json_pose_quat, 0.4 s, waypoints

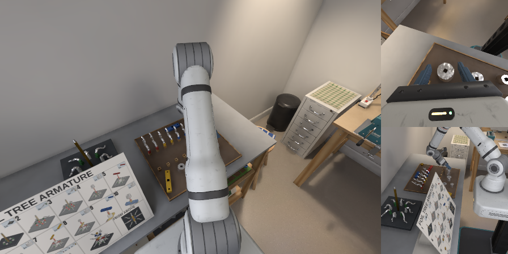R 393 -317 89, -63 -33 -71, -47 88 1, 66. Base. Camera -10 104 781, 57 -39 -72, -57 -82 0
{"arm": {"position": [0.393, -0.317, 0.089], "rotation": [0.373, 0.226, -0.896, 0.088], "gripper": 0.066}, "base": [0.000, 0.000, 0.000]}

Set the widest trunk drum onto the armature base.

{"arm": {"position": [0.393, -0.315, 0.052], "rotation": [0.373, 0.219, -0.897, 0.086]}}
